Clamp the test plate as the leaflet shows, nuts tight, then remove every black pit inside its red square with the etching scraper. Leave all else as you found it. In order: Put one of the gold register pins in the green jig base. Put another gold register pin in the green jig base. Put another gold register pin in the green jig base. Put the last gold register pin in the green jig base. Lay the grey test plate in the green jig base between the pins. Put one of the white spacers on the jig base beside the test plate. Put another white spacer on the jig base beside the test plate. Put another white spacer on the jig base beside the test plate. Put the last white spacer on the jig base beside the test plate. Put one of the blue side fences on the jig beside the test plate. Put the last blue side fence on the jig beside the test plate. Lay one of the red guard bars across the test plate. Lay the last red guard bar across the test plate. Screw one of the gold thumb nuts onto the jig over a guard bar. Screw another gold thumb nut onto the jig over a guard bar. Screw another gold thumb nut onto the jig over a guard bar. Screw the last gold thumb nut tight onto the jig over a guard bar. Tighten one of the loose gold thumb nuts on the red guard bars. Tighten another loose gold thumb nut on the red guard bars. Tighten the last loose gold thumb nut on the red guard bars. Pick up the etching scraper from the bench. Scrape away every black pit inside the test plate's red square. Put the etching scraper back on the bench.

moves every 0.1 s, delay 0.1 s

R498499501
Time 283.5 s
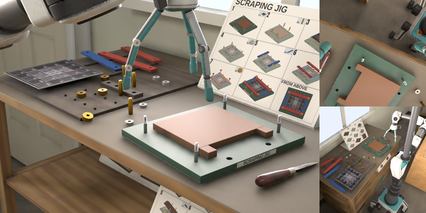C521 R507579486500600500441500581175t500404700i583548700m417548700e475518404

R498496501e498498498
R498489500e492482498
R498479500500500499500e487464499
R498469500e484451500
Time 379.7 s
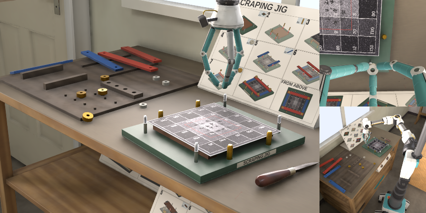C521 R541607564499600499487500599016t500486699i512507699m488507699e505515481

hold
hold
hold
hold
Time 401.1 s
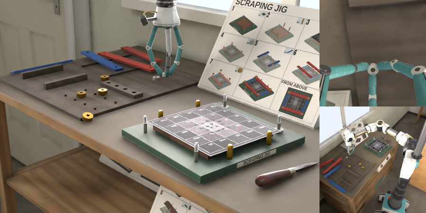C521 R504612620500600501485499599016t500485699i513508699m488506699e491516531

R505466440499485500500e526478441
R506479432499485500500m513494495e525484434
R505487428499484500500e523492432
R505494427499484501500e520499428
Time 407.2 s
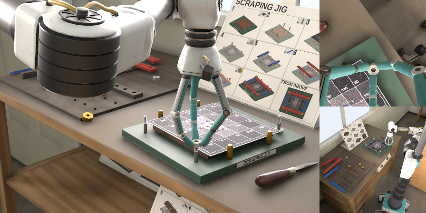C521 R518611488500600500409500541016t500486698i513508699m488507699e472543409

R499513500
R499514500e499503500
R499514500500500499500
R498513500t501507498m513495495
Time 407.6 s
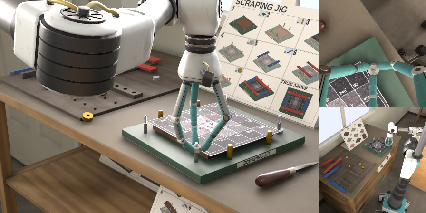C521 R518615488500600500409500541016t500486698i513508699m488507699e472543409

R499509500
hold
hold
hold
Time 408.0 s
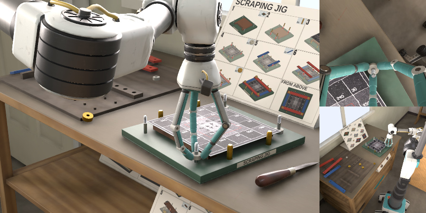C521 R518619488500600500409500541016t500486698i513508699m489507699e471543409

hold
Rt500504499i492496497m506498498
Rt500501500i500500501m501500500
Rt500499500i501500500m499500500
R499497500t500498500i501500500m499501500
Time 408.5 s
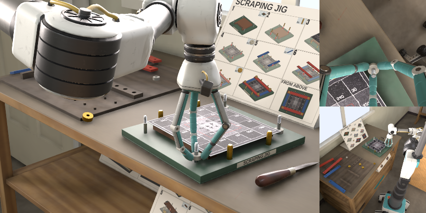C521 R518619488500600500409500541018t500485699i515509700m488508699e471543409

R499486500t500497500i501501499m498501500
R499474500t500497500i502501500m498501500
R498461500t500493500i506504500m492504500e500501500
R498456500t500493501e502502502
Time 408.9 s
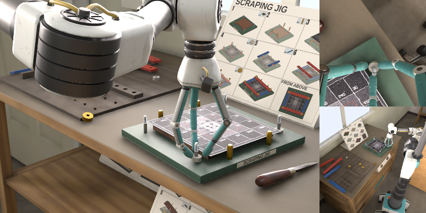C521 R519614488500600500409500541024t500482699i517510699m485509699e471543409

R498459500m494503500e503502503
R499466500e504501504
R499478500t500499500e504499504
hold
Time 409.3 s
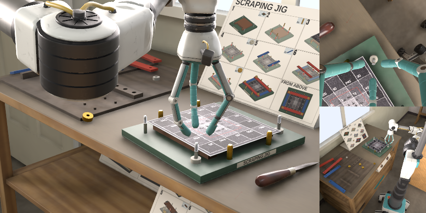C521 R518602488500600500409500541037t500475700i522513699m478513699e472543410

hold
hold
R498499500
hold
B502504504
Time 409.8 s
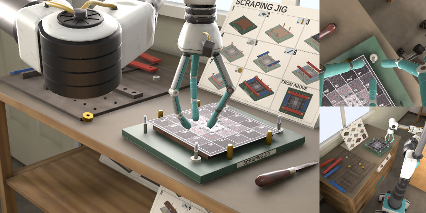C521 R518600488500600500409500541037t500475699i522513699m478513699e472543410

B506514514
B511528527
B516542540
B520552550
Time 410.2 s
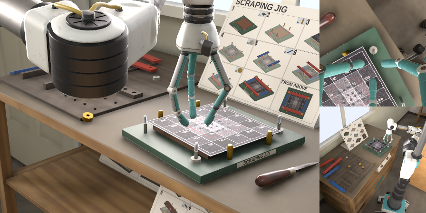C521 R515601501500600501407499536037t500475699i522513699m478513699e472543426

B522557555
B522556555
B520549549
B516538540
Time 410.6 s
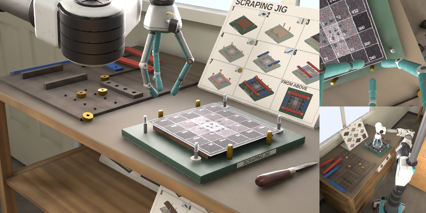C521 R496600545501600500402501521037t500475699i522513699m478513699e467543462

B510524526
B504510512
hold
hold
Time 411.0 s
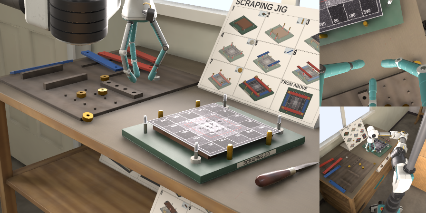C521 R487600561501600500401501515037t500475699i522513699m478513699e465543472

hold
hold
hold
hold
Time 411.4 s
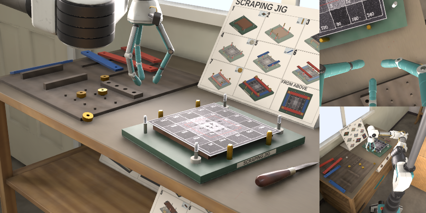C521 R489601560500600500401500515037t500475699i522513699m478513699e465543472

hold
hold
hold
R499499502
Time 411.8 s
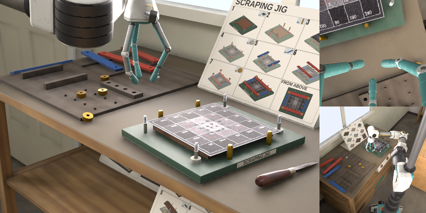C521 R488600560500600500401500515037t500475699i522513699m478513699e465543472

R500499514
R502500530
R505500549
R507501562
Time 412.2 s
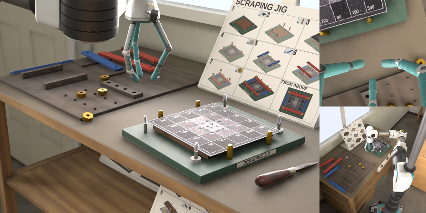C521 R489601568500600500401500515037t500475699i522513699m478513699e469539478

R508500570
R507501573
R507501574
R507501574
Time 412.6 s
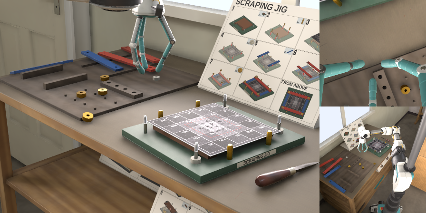C521 R492601591500600500401500515037t500475699i522513699m478513699e479528500

R507501573
R507500573e505471575
R507502573e501473577
R508504572e496477577
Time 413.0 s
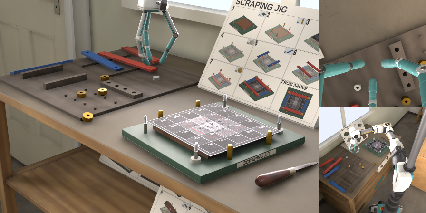C521 R495602615499600499401500515037t500475699i522513699m478513699e482519524

R507512564e492485569
R505520553e491496560
R503526535e493504543
R501525519e496509526
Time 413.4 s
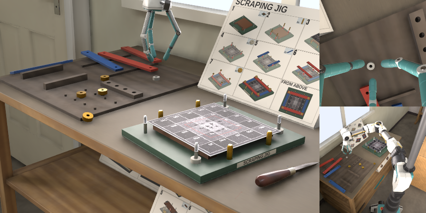C521 R497608634500600499401500515037t500475699i522513699m478513699e479515545

R500518507e498508511
Re500506505
hold
hold
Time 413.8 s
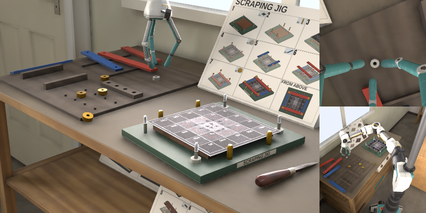C521 R498613636500600500401500515037t500475699i522513699m478513699e479517548

hold
hold
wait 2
R498498498
hold
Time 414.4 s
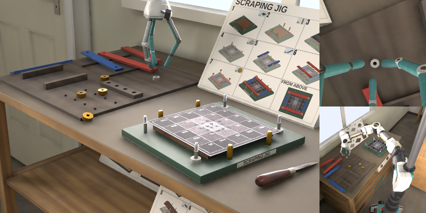C521 R498613636500600500401500515037t500475699i522513699m478513699e479517547

hold
hold
hold
R497506500
R495513500
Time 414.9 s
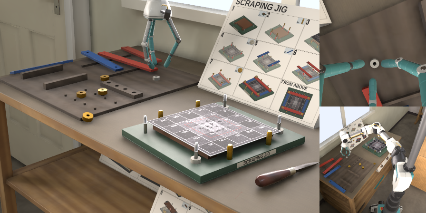C521 R497613635500600500401500515037t500475699i522513699m478513699e479517547

R494521500499500500500
R495523500
R496521500
R498516500
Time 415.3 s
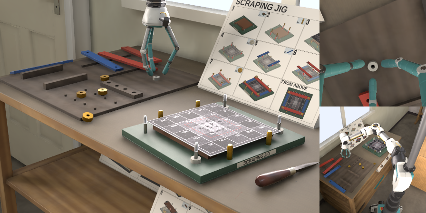C521 R496621636500600499401500515037t500475699i522513699m478513699e478520549

R498509499
hold
R498500499
hold
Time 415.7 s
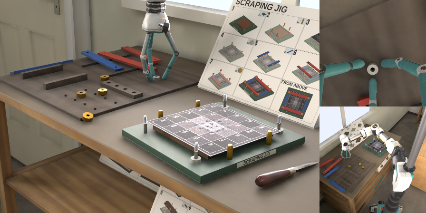C521 R496623636500600499401500515037t500475699i522513699m478513699e478521550

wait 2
Rt500503500i498498500m502499500
Rt500505500i496497500m504498500
hold
Rt500505500i496498500m504498500
Rt500505500i496498500m504498500
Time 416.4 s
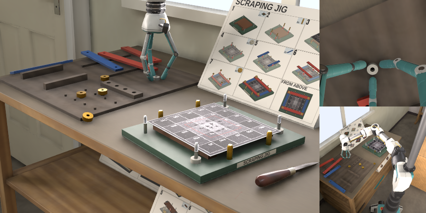C521 R496623636500600499401500515028t500480699i518510699m482511699e478521550

Rt500505500i496498500m504498500
Rt500505500i496498500m504498500
R499496499t500505500i496498500m504498500
R499484499t500499500i499500500m504497500e500493499
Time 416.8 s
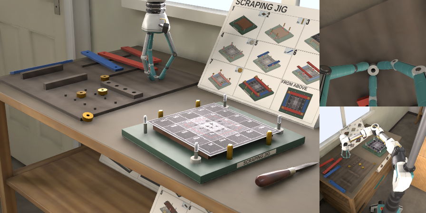C521 R496623636500600499401500515019t500486700i514508700m486509700e478521550

R499469497t500503498i495497498m504497498
R498454487500502500500t500508497i490494496m509495496
R497448472500503500500i489494496
R497454454500504500500
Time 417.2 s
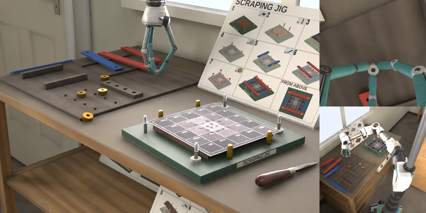C521 R496614634500600500401500516016t500487699i514508700m487507699e479517544

R496465440500505500500i490493496
R496479431500505500500t500508498i488492496m510495497
R495487428500505500500t500509497i487491495m511494496
R495493427499504500500t500510497i485491494m512494496
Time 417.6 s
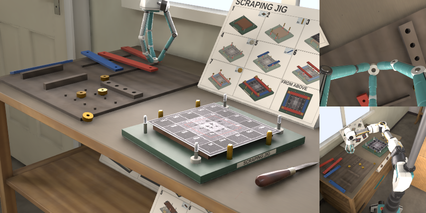C521 R495603616500600500402500521016t500487699i514508700m487507699e482520521

R494496426499505501500e492529429
R495498426499505501500e486532430
R495498426499505500500e481537431
R495498426499504500500
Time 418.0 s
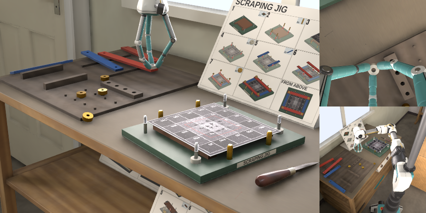C521 R494602592500600500404500526015t500488699i514508699m488507699e478530497

R494499426499504500500
R494500426499504501500
R495499425499505500500e463530440
R495499426499505500500e460518440
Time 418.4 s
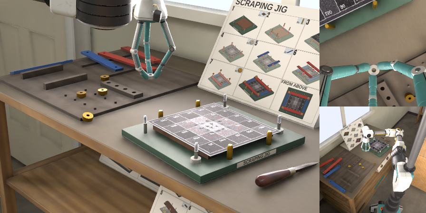C521 R493602568500600500405500531015t500488699i514508699m488507699e468541477

R495499425499505500500e458504442
R495498426499505500500t500509497i486491494m513495495e455496443
R495498427499505500500e453486445
R496500432499504500500e454488452
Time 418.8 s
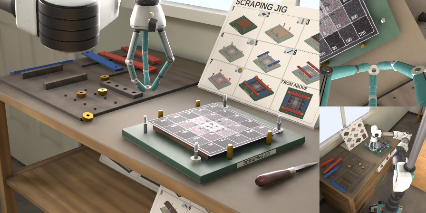C521 R492602544500600500407500536015t500488699i514508699m488508699e453542458

R496504440499504500500e458492461
R497511458e469499474
R498516475i484492494m511494496e481504486
R499514489e492504495
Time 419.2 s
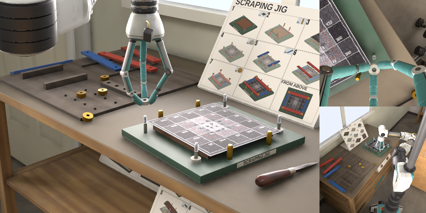C521 R491604526500600500408500540015t500488699i515508700m489508698e442540447

Re498502499
hold
hold
hold
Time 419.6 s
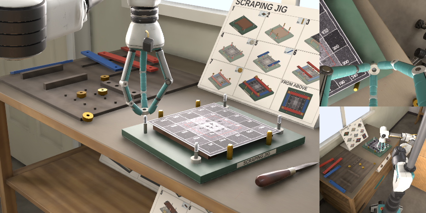C521 R491607524500600500408500540015t500488699i515508700m489508698e441541447

hold
hold
R499499501
R499499503
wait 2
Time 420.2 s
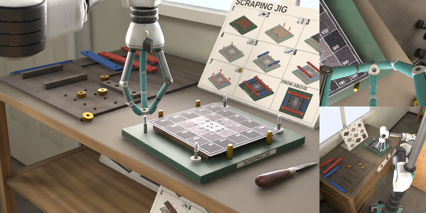C521 R491608524500600500408500540015t500488699i515508700m489508698e441541447

Ri483492494m510495497
hold
Rt501508497
hold
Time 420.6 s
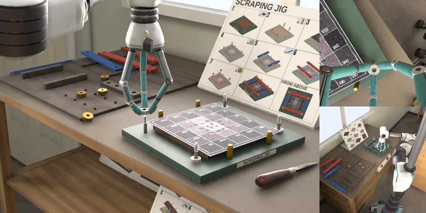C521 R491608524500600499408500540016t500488699i514509700m488508699e441541447

R499500501
R500502502t501507498i484490493m511496496
R500503503
R500504503
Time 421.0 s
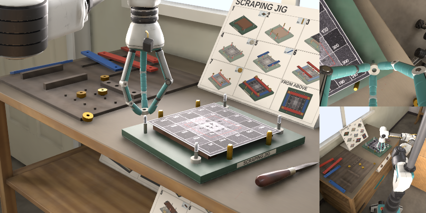C521 R491608525500600500408500540016t500488699i514509699m488508699e442541447

R500503503
R500503502
R500503501
R499504501
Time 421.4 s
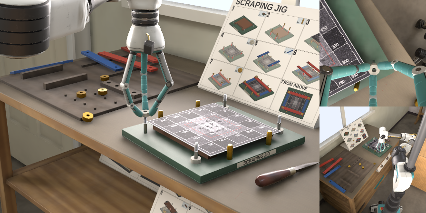C521 R491609525500600499408500540016t500488699i514509699m488508699e442540448

hold
hold
R499500500
hold
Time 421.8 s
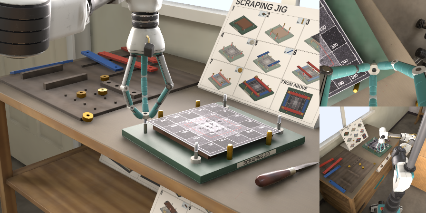C521 R491611525500600499408500540016t500488699i514509699m488508699e442540447

Rt501508498i484490494m511497497
hold
R499500501
R499504501
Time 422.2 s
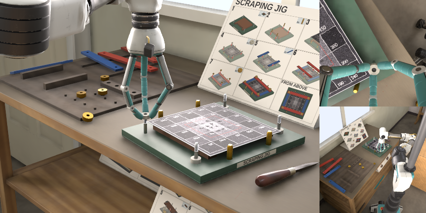C521 R491611525500600499408500540016t500488699i514508699m488508699e442540447

R499508501
R499512500
R499514500e500505501
R499514500
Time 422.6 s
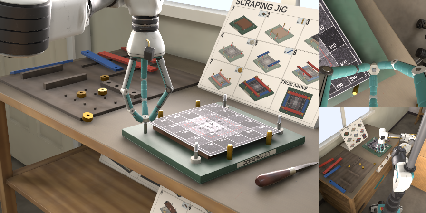C521 R491614525500600499408500540016t500488699i514508699m488508699e442540447

R499513501
R499508501
hold
hold
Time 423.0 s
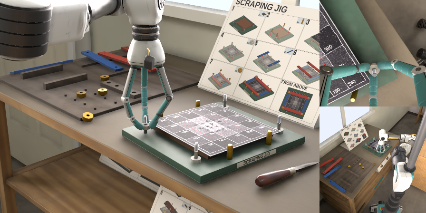C521 R491618525500600499408500540016t500488699i515508699m488508699e442541448

hold
R499499500500501500500t501506498i487493495m508498497
Rt500502499i496498498m503499499
Rt500499500i501500500m499500500
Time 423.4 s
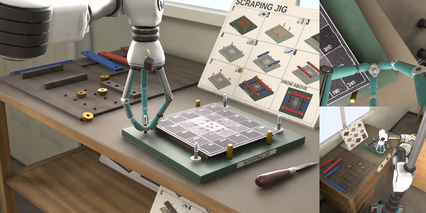C521 R491618525500600499409500541016t500488699i515509699m488508699e442541447

R499497501500500500500i501500500m499501500
R499484501t500498500i501500500m498501500
R498470503t500497500i501501500m498501500e502499501
R491459513499501499500t500493500i504502500m496502500e509496506
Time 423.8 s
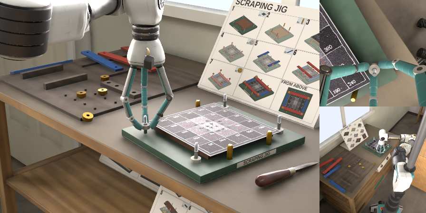C521 R491614525500600500409500541021t500485699i517509699m486509699e442541447

R484457526499503499500i503502500e516496511
R478467543498504498500i501501500m497501500e530493524
R476480556497505498500i499500500e540493534
R477491565497505498500t500499500e548489545
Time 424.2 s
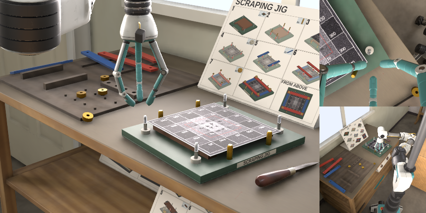C521 R486603536502600498410503544030t500479699i519511700m482511699e449539453

R479497569497505498500m499500500e550487551
R478498570498505498500e548487556
R475499569498505498500e545487560
R470498567499505498500
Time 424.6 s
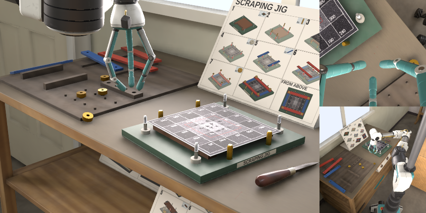C521 R479603558504600494413507549030t500478699i519511699m482511699e465535471

R466499565499504498500
R461499562499504497500
R457499559498504497500
R453499555498505498500
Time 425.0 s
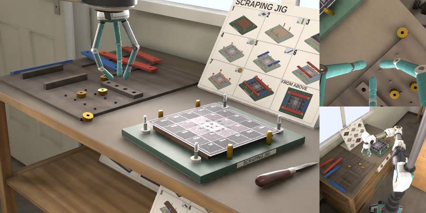C521 R468603579507599492416511553030t500478699i519511699m482511699e477529494

R449499552498505498500
R445498548499505498500
R442498545499505497500e507485575
R442498544499505497500e502485576
